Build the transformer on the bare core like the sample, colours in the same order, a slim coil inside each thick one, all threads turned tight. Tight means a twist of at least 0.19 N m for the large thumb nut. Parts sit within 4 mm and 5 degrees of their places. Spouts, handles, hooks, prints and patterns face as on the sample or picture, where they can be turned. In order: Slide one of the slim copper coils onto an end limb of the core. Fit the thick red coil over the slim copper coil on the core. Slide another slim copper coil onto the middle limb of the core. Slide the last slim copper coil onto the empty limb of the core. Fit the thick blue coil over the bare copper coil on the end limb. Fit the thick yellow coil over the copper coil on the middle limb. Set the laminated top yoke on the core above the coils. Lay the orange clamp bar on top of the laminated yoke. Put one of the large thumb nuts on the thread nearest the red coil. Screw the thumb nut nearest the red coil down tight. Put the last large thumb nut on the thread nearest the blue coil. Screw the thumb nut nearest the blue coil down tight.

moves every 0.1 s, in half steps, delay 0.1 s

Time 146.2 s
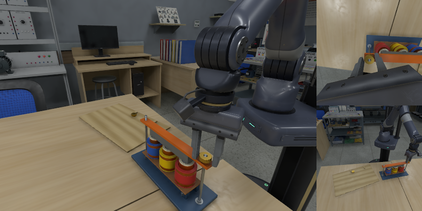C522 R528565325501600500413501549034e577455371

R501498503500390500500
R501498503500388500500
R502498501500388500500
R502498501500388500500
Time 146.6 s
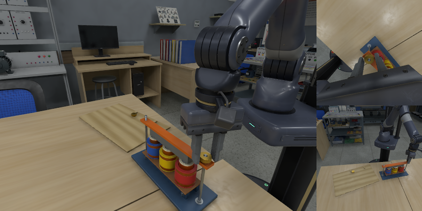C522 R528565325501600501404501471034e577455371

R501500503500390500500
R501500503498390499500
R501498503498388499500
R501498503500388500500
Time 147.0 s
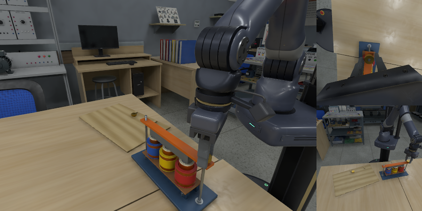C522 R528565325500600500457501410034e577455371

R502498501500390500500
R502498501500392500500
R499498502500398500500
R501498503500434500500
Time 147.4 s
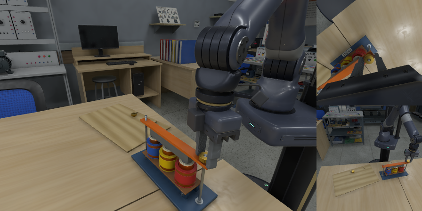C522 R528565325500600501538500408034e577455371

hold
hold
R500500500500500500500
hold
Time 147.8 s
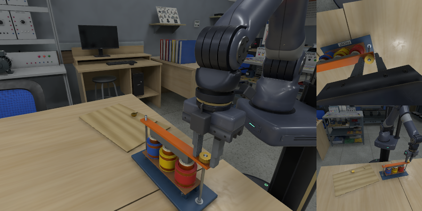C522 R528565325500600501563500422034e577455371

R501496503
R501484503
R500470504
R494454517
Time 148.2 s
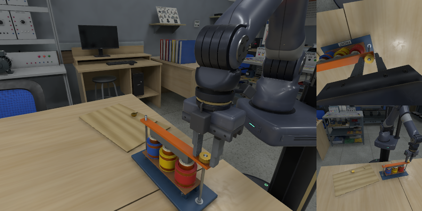C522 R528564325500600501563500423034e577454371

R486448536500496500510
R471458564500490500500
R462478586500482500500
R457490597500476500500
